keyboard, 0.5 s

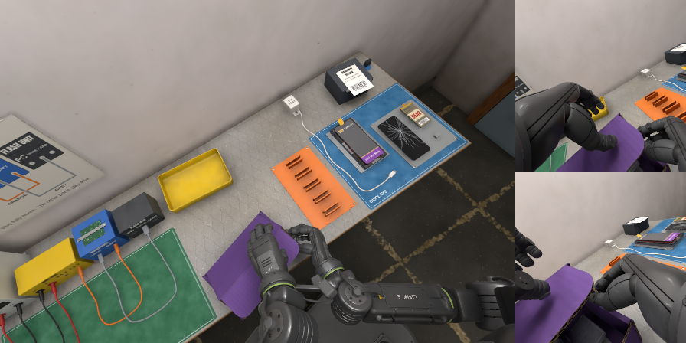R 3 680 125, -84 42 33, 37 0 93, 0, tips 13 32 104, 16 43 106, 4 42 104, -10 39 101, -23 40 92. L -27 595 97, 9 91 40, 49 31 -81, 45, tips 12 -11 105, 18 -68 106, 3 -68 106, -10 -69 102, -23 -70 92. Base. Camera 808, -10 91 40, 99 11 0

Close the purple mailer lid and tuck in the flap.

R> thumb -1 -9 5 index 0 5 3 middle 0 1 0 L> d4 s1 thumb 0 1 0
